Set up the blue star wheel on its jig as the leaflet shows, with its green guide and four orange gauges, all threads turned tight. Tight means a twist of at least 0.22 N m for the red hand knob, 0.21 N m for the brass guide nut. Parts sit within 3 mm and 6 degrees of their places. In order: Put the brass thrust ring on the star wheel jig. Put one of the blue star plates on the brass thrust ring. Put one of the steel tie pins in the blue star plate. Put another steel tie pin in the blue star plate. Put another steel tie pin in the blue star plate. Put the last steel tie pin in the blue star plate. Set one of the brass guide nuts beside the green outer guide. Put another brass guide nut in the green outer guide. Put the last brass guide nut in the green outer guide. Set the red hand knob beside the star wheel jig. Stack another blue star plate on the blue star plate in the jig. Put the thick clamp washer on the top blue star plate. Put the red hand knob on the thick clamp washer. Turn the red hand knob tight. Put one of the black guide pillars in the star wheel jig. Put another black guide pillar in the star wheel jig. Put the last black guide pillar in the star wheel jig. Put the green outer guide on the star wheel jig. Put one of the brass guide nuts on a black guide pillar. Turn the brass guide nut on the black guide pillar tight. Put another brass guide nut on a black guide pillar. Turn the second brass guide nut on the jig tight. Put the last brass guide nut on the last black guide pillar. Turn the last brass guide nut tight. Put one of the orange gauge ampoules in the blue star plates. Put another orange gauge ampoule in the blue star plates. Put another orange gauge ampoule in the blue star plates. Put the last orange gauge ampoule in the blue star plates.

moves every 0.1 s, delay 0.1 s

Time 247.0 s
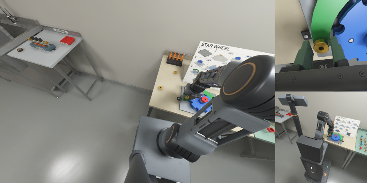C560 R588645319500600499600500490038e560534268 E512560

R500500500500439500500
R500500500500440500500
R500500500500440500500
R500500500500440500500
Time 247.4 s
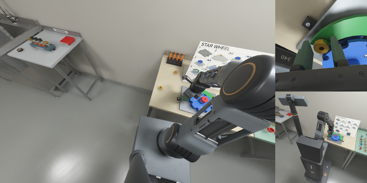C560 R588645319500600499570501571038e560534268 E512560

R500500500500440500500
R500500500500439500500
R500500500500439500500
R500500500500440500500
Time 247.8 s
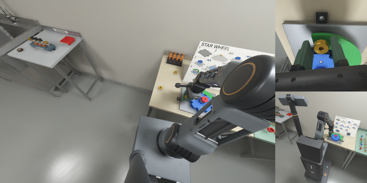C560 R588645319500600499489501599038e560534268 E512560

R500500500500444500462
R500500500500465500500
R500500500500487500500
hold
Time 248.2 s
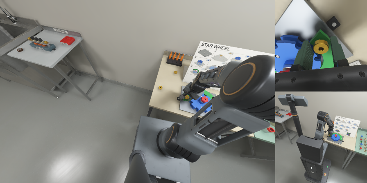C560 R588645319500600499433500574038e560534268 E512560

hold
hold
hold
hold
R500500500500523500500
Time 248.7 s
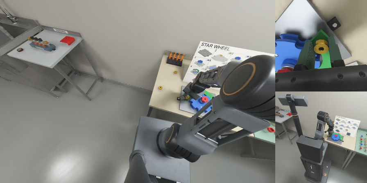C560 R588645319500600499431500573029e560534268 E512560

R500500500500545500500
R500500500500555500500
R500500500500556500500
R500500500500556500500
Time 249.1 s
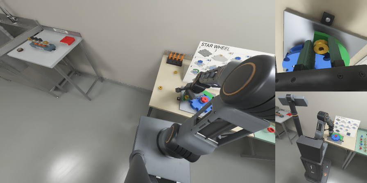C560 R588645319500600499488501599029e560534268 E512560

R500500500500556500500
R500500500500556500500
R500500500500556500500
R500500500500556500500
